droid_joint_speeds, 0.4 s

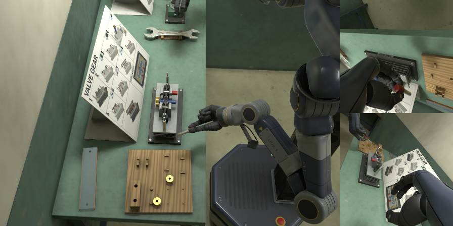R joints 77 55 -54 86 101 -98 -64, 431 -330 224, 12 27 -96, 37 88 29, 32, tips 15 24 124, 24 70 125, 6 70 125, -10 40 66, -21 39 59. L joints 98 38 -141 134 -4 -63 -82, 378 136 124, 92 21 -32, 8 71 70, 6, tips 14 -37 124, 24 -60 126, 6 -56 125, -10 -43 56, -22 -42 51. Torso joints 666. Base. Camera 416 814 1217, 3 -56 -83, -100 -5 0

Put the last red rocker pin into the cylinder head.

[0.00, 0.00, 0.00, 0.01, 0.00, 0.00, 0.00, 0.67, 0.000, 0.000, 0.000, 0.000, 0.000, 0.000, 0.000, 0.000, 0.000, 0.000, 0.000, 0.000, 0.000, 0.000, 0.000, -1.21, -0.03, -0.18, -0.50, -1.25, -0.21, 0.60, 1.00, 0.000, 0.000, 0.000, 0.000, 0.000, 0.000, 0.000, 0.000, 0.000, 0.000, 0.000, 0.000, 0.000, 0.000, 0.000, 0.000, 0.000, 0.000, 0.000]
